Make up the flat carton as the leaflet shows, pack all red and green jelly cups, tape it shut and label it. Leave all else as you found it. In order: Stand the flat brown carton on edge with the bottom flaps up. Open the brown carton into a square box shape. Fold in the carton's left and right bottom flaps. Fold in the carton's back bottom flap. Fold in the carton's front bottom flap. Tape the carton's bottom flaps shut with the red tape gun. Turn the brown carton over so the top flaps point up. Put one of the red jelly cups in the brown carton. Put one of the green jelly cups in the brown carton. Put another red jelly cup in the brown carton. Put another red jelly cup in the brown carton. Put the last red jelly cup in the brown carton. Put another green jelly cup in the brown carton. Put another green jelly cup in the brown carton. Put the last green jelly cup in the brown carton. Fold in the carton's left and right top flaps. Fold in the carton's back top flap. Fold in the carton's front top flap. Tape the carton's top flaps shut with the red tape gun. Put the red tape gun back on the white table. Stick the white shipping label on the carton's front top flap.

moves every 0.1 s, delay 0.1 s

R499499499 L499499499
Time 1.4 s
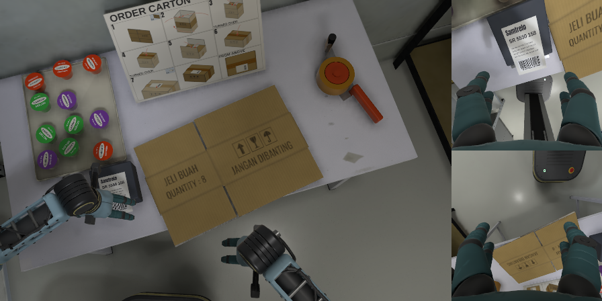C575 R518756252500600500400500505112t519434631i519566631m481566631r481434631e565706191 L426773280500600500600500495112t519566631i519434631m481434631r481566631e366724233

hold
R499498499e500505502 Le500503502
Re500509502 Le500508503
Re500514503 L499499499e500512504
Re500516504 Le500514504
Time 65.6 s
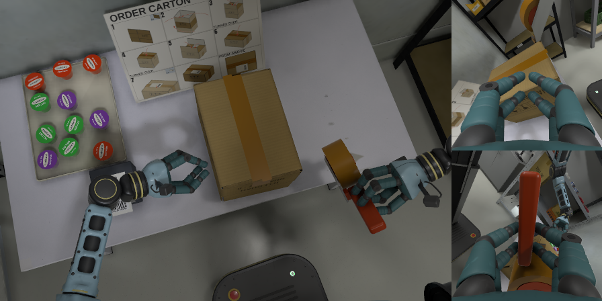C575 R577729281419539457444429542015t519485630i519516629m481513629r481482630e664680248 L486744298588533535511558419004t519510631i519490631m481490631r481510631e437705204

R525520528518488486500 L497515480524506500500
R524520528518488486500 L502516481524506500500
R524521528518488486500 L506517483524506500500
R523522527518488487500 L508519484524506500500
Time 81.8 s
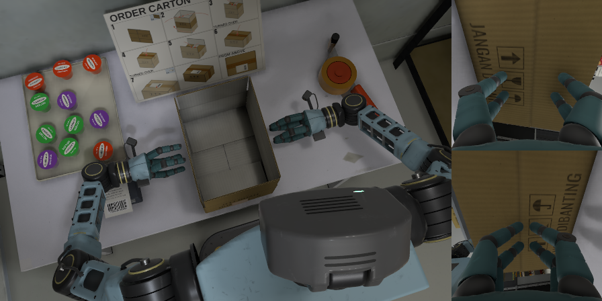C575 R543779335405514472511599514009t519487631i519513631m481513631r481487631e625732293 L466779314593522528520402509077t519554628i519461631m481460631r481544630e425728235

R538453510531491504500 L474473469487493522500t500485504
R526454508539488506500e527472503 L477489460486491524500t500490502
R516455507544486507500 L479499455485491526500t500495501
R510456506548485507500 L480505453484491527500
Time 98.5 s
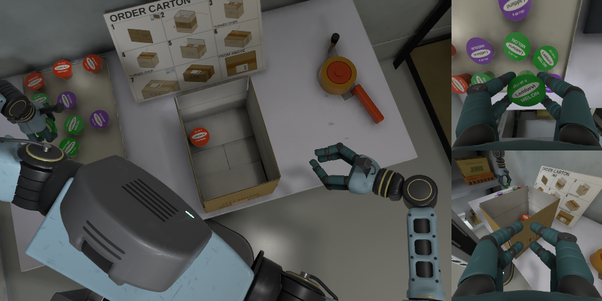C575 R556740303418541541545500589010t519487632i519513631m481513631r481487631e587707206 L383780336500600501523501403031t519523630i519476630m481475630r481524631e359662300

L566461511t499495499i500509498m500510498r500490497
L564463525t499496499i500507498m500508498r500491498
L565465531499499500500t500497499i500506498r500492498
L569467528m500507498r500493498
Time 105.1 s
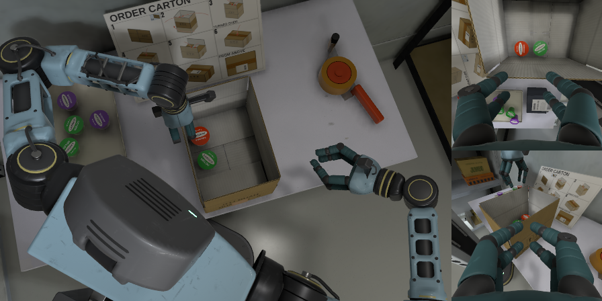C575 R557740303418541541545500589010t519487632i519513631m481513631r481487631e587707206 L470748333501600500528500404058t519537631i519463631m481463631r481536631e393700341

L433520540
L432524535
L431526533
L432527535501499500500
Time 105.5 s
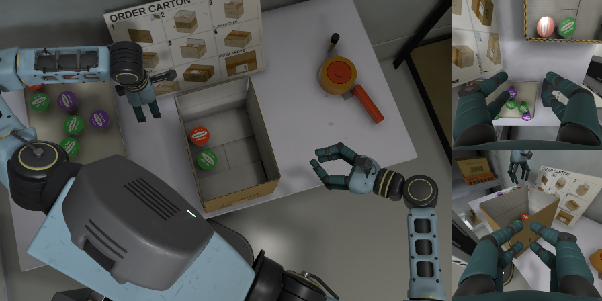C575 R557740303418541541545500589010t519487632i519513631m481513631r481487631e587707206 L447756347500600500529500404058t519537631i519463631m481463631r481536631e373691328

L434527538
L435527540
L436527540
L436527540
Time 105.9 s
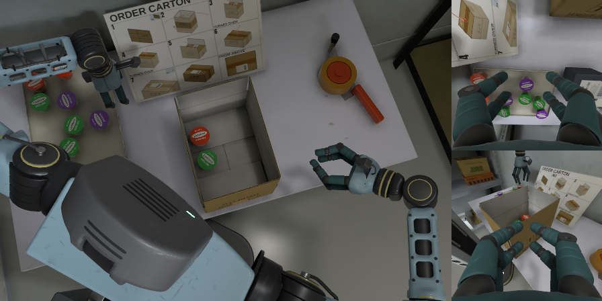C575 R556740303419541541545500589010t519487632i519513631m481513631r481487631e587707206 L424766360501600500529500404058t519537631i519463631m481463631r481536631e365684319

L435527539
L435527540501499501500
L436527540
L437527540
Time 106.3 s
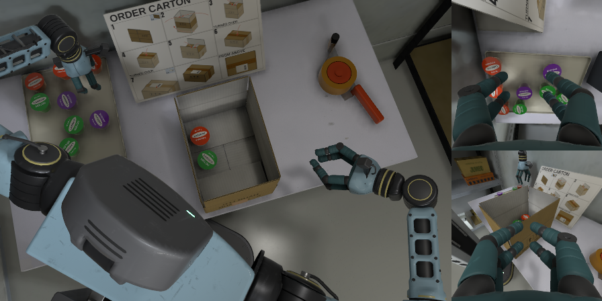C575 R556740303419541541545500589010t519487632i519513631m481513631r481487631e587707206 L399776376500600500530500405058t519537631i519463631m481463631r481536631e364684318

L438528539
L438530539
L449535532
L467542521501499500500e523529521
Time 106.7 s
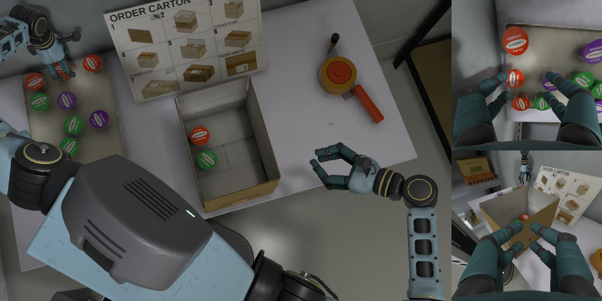C575 R556740303419541541545500589010t519487632i519513631m481513631r481487631e587707206 L381785388500600500530500405057t519537631i519463631m481463631r481536631e369691323

L485540510e521525517
L491530509
L495520510i500493500m500497500
L497512509t499500501i500492500m500496500
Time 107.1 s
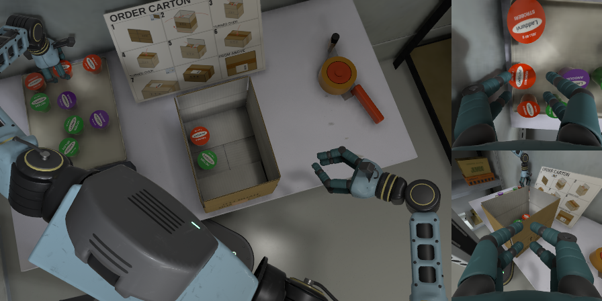C575 R557740301418541541545500589010t519487632i519513631m481513631r481487631e587707206 L377795388499600505530505405052t519537631i519469631m481466631r481536631e372696326

Li500490500
Li500489499m500494499
Li500489499
Li500489498m500494499
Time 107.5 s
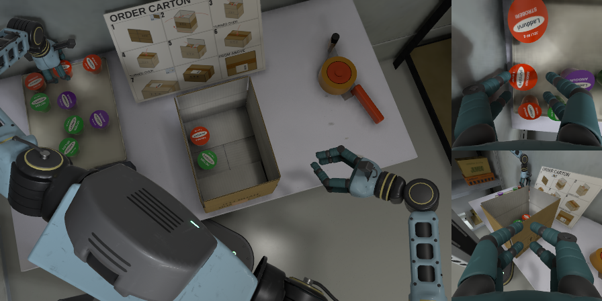C575 R557740301418541541545499589010t519487632i519513631m481513631r481487631e587707206 L377795388499600506530507405055t518537631i519466632m481466631r481536631e372696325

L499514509t500488500i500504500m500504500r500488501
L500529510m500505500
L501535510i500505500r500490500
L502527509493499498500i500504499m500505499
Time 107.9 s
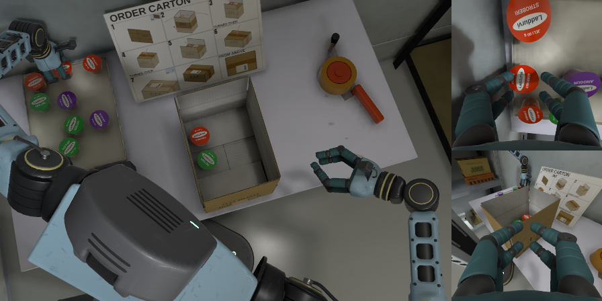C575 R557740302418541541545500589010t519487632i519513631m481513631r481487631e587707206 L377799389499600507530507405035t518526632i519475631m481473631r481527632e374699326

L499504503498500500500t500499499i500501499m500501499r500499499
L499504503i500499500m500499500
Li500496500r500501500
Lt500501500
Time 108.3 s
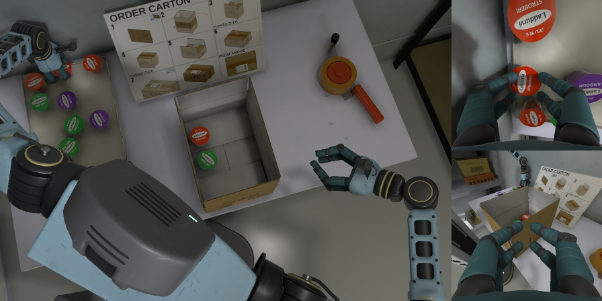C575 R557740302418541541545500589010t519487632i519513631m481513631r481487631e587707206 L376799390497600509529509405031t518526631i519479631m481477631r481525631e372697326

Li500495500
L501502502i500494500m500496500
L502499499i500493500m500495500
L503494495i500492500m500495500
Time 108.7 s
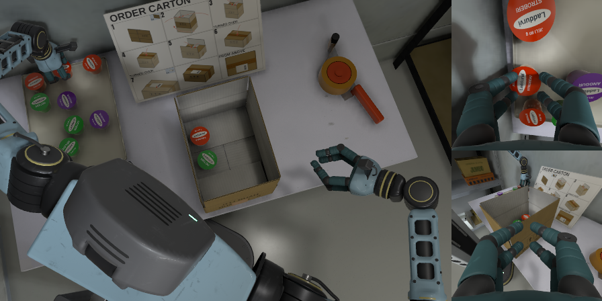C575 R557740302418541541545500589010t519487632i519513631m481513631r481487631e587707206 L376799389497600508529508405033t518526631i519478631m481476631r481526631e372697326

L505488488m500495500
L507483482i500493500
L508486483i500496500m500499500
Li500501500m500502500
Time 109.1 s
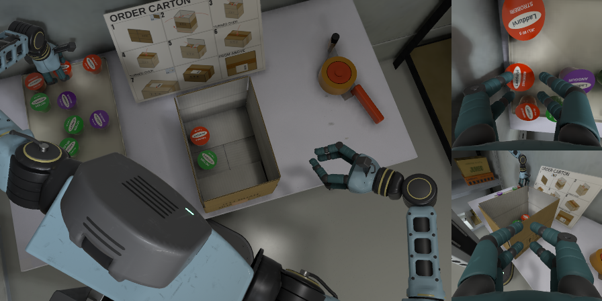C575 R556740303419541541545500589010t519487632i519513631m481513631r481487631e587707206 L377795385498600506530506405040t518526631i519470631m481472631r481526631e368692323

Li500503500
L502500499
hold
L500500498500504500500t500508500i500494500m500492500r500508500
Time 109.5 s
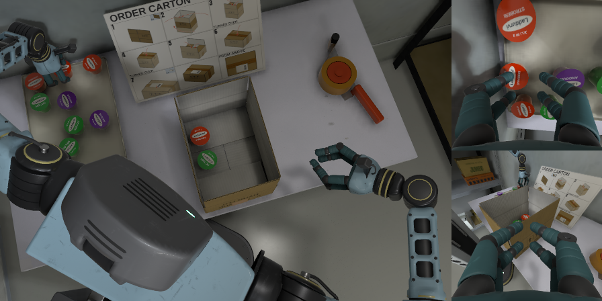C575 R556740303419541541545500589010t519487632i519513631m481513631r481487631e587707206 L378795385499600505530505405038t518527631i519473631m481473631r481526631e368692322

L500499496501519502500t500511500i500490500m500490500r500511500
L501498494502537505500m500490500
L501498496502553507500t500505500
L501498499502561509500
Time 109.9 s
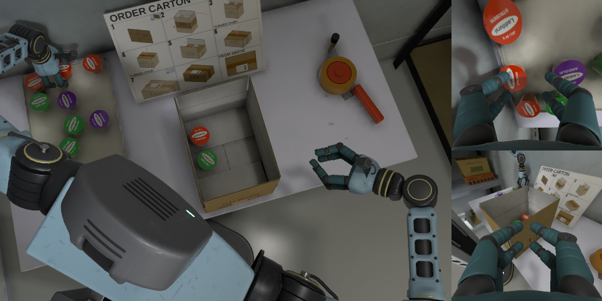C575 R556740303419541541545500589010t519487632i519513631m481513631r481487631e587707206 L378794383496600508495508400057t518537631i519464631m481464631r481536631e367691321

L500499504502565509500
L500499508502565509500
L500501512502563509500
L499502514502558508500
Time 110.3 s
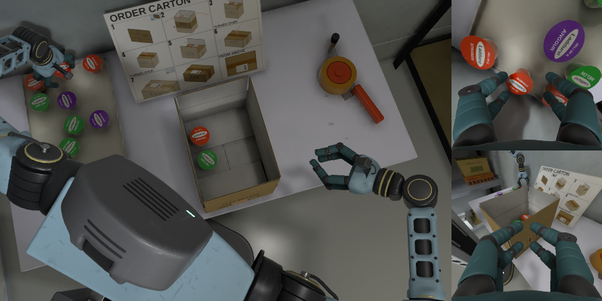C575 R556740303419541541545500589010t519487632i519513631m481513631r481487631e587707206 L378794386494599514427505432058t518537631i519463631m481463631r481537631e367691321

L499504514502545506500
L499505512501531504500
L500505507501517503500
L499502504
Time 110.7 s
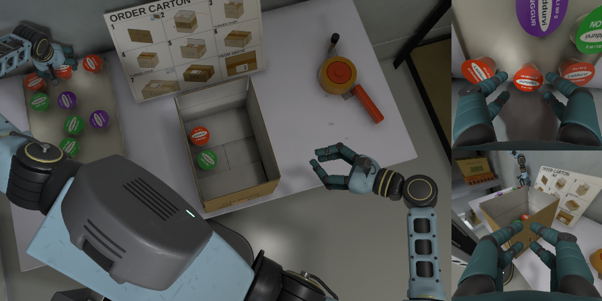C575 R556740303419541541545500589010t519487632i519513631m481513631r481487631e587707206 L378796390495598518405501470058t518537631i519463631m481463631r481537631e369693323

hold
hold
L500500499500500500500
hold
hold
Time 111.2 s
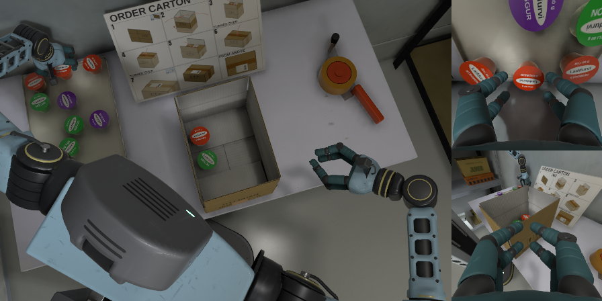C575 R556740303419541541545500589010t519487632i519513631m481513631r481487631e587707206 L378796391495598518404500472058t518537631i519463631m481463631r481537631e369694323

L498503497
L496508496500501500500
L496520496
L498529498
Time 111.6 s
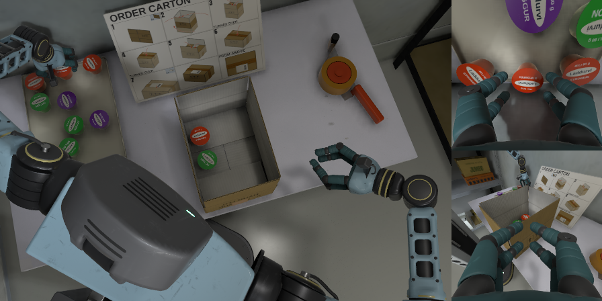C575 R556740303419541541545500589010t519487632i519513631m481513631r481487631e587707206 L377799390495598518404500473058t518537631i519463631m481463631r481537631e370695323

L500525499
L500514499
hold
hold
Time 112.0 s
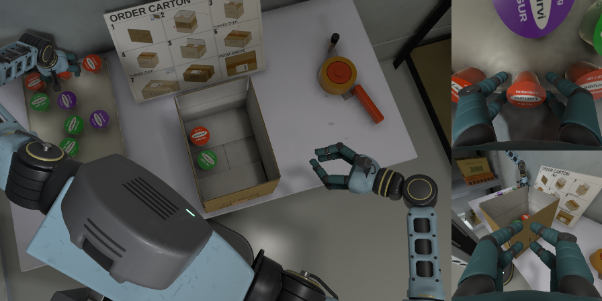C575 R556740303419541541545500589010t519487632i519513631m481513631r481487631e587707206 L377806390495598518404500473058t518537631i519463631m481463631r481537631e372699325

hold
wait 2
L500498500t500488500i500512500m500512500r500488500
hold
Lt500499500i500502500m500502500r500498500
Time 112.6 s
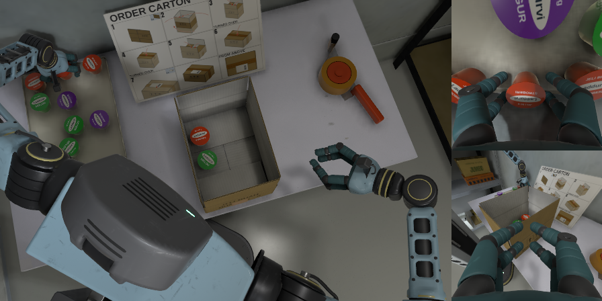C575 R556740303419541541545500589010t519487632i519513631m481513631r481487631e587707206 L377806390495598518404500473049t518532631i519467631m481467631r481533631e372699325

L500498499t500496499i500508499m500508499r500492499
L500496499t500491498i500514497m500514497r500486497
L500490499t500487497i500518496m500518496r500482496
L500473499t500501500i500499500m500501500r500499500
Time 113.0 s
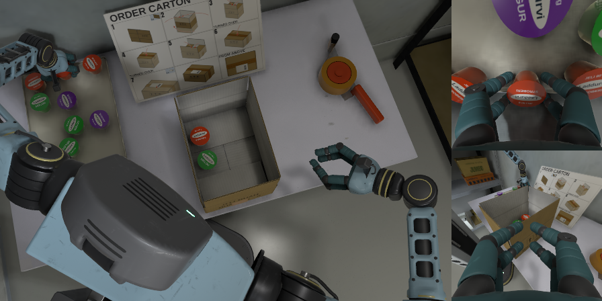C575 R556740303419541541545500589010t519487632i519513631m481513631r481487631e587707206 L376805390495598518404500473030t518524630i519477630m481475631r481525631e372698324

L503455498t500502501i500497501
L515442493500505500500m500499501
L532440488500511500500t500501501m500501500r500499500
L550447482500518500500t500496500i500507499m500507499r500493499
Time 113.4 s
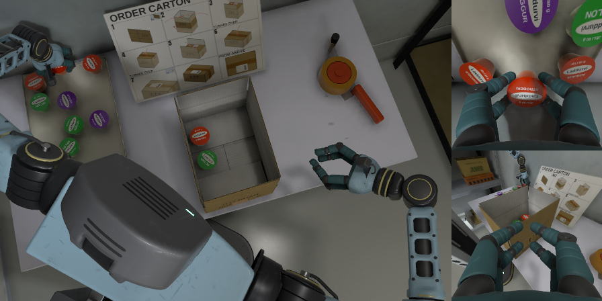C575 R556740303418541541545500589010t519487632i519513631m481513631r481487631e587707206 L379790389495598519403500475034t518525631i519475631m481474631r481525631e366688320

L562456479499521500500t500492498i500513497m500513497r500487497
L568464476498523500500t500491497i500514496m500514496r500485496
L570466475498523499500t500495498i500509497m500510497r500490497
L571467475498523499500t500498499i500506498m500506498r500493498
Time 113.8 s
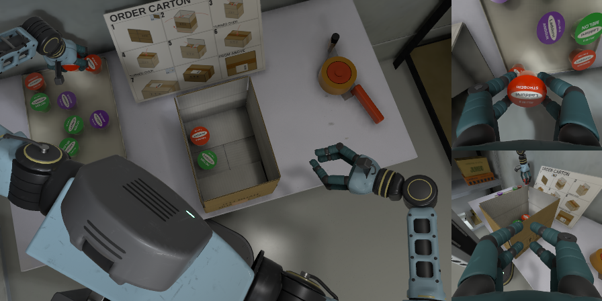C575 R556740303418541541545500589010t519487632i519513631m481513631r481487631e587707206 L400775382499598518400499499030t518523630i519477631m481477631r481523631e364682317

L571467475498523499500t500499500i500504499m500504499r500496499
L571467475498523500500t500499500i500502500m500502499r500497499
L571466475498523500500m500503499r500496499
L571466475498523500500i500503499m500504499r500495499e519516524
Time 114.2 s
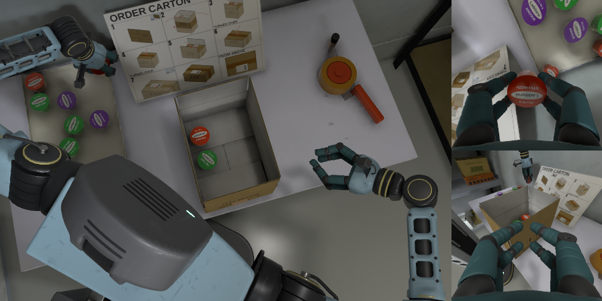C575 R556740303419541541545500589010t519487632i519513631m481513631r481487631e587707206 L424764374504599516403499526032t518525631i519477631m481476631r481524631e366685321

L571467475498523500500t500497500i500505499m500505499r500494499e525516529
L571467476498523500500
L570467475498523501500
L571469475498523501500t500499499i500504499m500504499r500495499
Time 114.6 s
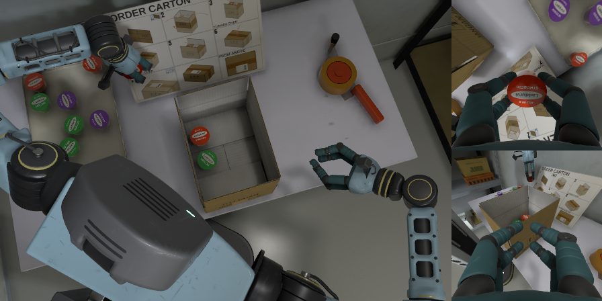C575 R556740303419541541545500589010t519487632i519513631m481513631r481487631e587707206 L448753366507599512414500551031t519524631i519477631m481476631r481524631e376691331

L571472475499523501500i500502499m500502499r500497499
L573477475499523500500t500500499i500501500m500501500r500498500
L574481474499523500500i500502500m500502500r500497499
L575487473498522500500t500496499i500507498m500507498r500492498
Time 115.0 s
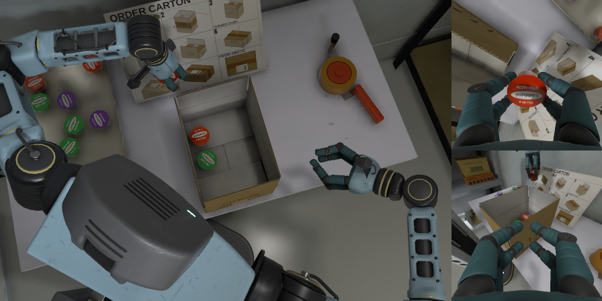C575 R557740303419541541545500589010t519487632i519513631m481513631r481487631e587707206 L473744357508599509431499572032t519525630i519476631m481476631r481524631e396697343

L575492473499522501500t500494499i500511497m500511497r500488497
L575499473499522501500t500493499i500511497m500512497e576503512
L571509474500523500500t500495499i500510497m500510497
L554531480500522500500t500496499i500508498m500508498r500491497
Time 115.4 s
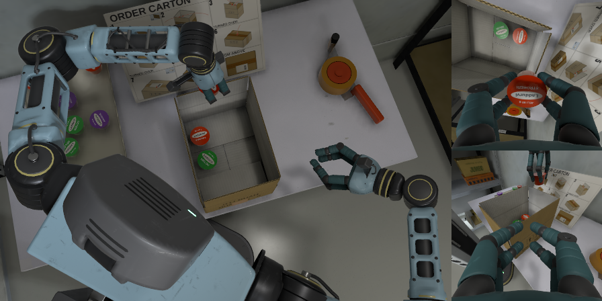C575 R557740303419541541545500589010t519487632i519513631m481513631r481487631e587707206 L499742348508600505452500588030t519524630i519477630m481477630r481523631e422699348

L534553487500520499500t500498500i500506499m500506499r500493498
L515571494500513499500t500499500i500504499m500504499r500495499
L504579498i500503499m500503499r500496499
L499582500t500499500
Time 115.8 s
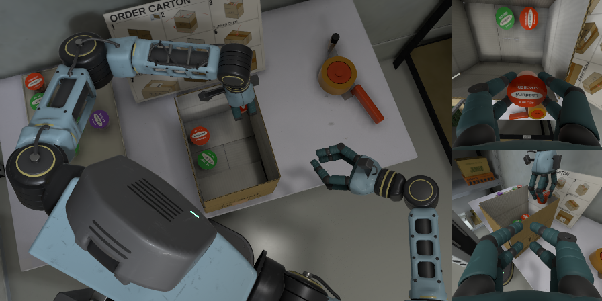C575 R557740303419541541545500589010t519487632i519513631m481513631r481487631e587707206 L512763344508600502473500596031t519524631i519477631m481477631r481524631e431707345

L497582500i500502499m500502499r500496499
L497581500i500503500m500503500
L497577500r500495499
L496563500t500498499i500505499m500505499
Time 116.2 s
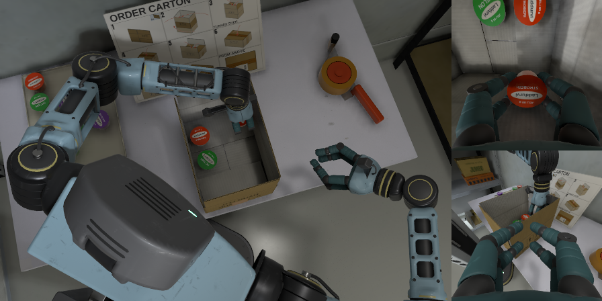C575 R557740303419541541545500589010t519487632i519513631m481513631r481487631e587707206 L512790344508600502473500596032t519524631i519476631m481476631r481524631e433717339

L496546500
L496528500t500499500i500504499m500503499r500496499
L497515500
Lt499498500i501505499m501505499r501494499
